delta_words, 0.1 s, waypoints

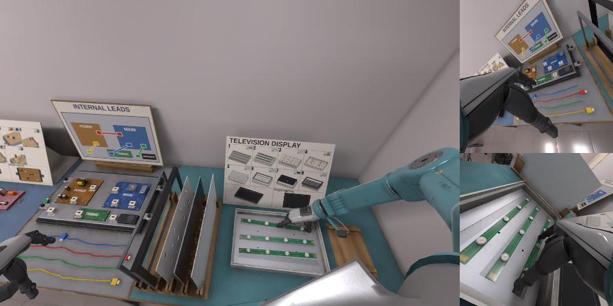R 250 733 322, -2 100 0, -99 -2 14, 73, tips 17 -13 123, 15 106 124, 6 43 74. L -448 505 132, 0 100 0, 35 0 -94, 96, tips 15 12 123, 21 -106 124, 4 -106 125. Base. Head -20 45. Camera 751, 0 70 71, 100 0 0

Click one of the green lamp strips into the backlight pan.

R right 1 down 1 away 1 ccw 1 tipleft 1 close 2t498501500i500500500m500500499 L right 1 up 1 B500500500
